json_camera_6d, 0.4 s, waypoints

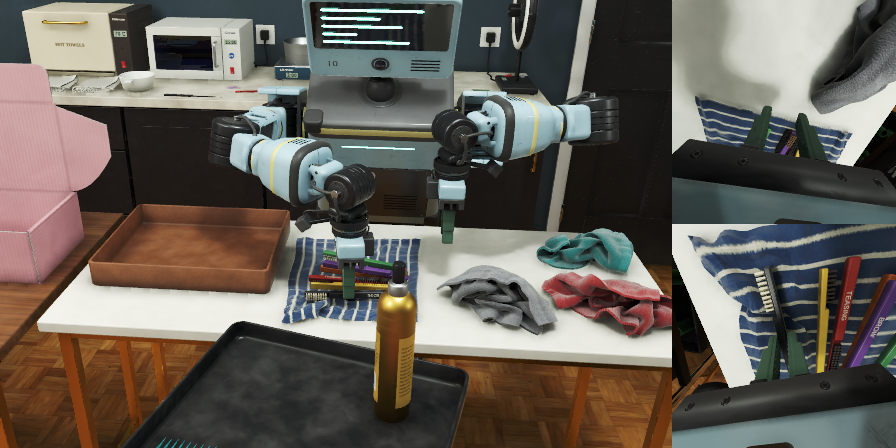R 23 124 1249, 0 91 42, -6 -42 91, 11. L 220 17 1313, 0 91 42, -10 42 -90, 33. Base. Camera 1477, 1 -90 -43
{"right": {"position": [0.023, 0.124, 1.249], "rotation": [-0.998, 0.023, -0.058, -0.062, -0.418, 0.906], "gripper": 0.011}, "left": {"position": [0.220, 0.017, 1.313], "rotation": [0.995, 0.038, -0.088, -0.096, 0.418, -0.903], "gripper": 0.033}, "base": [0.000, 0.000, 0.000]}

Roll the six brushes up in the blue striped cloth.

{"right": {"position": [0.026, 0.101, 1.253], "rotation": [-0.999, 0.011, -0.033, -0.035, -0.417, 0.908], "gripper": 0.009}, "left": {"position": [0.220, 0.017, 1.313], "rotation": [0.995, 0.038, -0.088, -0.096, 0.418, -0.903], "gripper": 0.033}, "base": [0.000, 0.000, 0.000]}
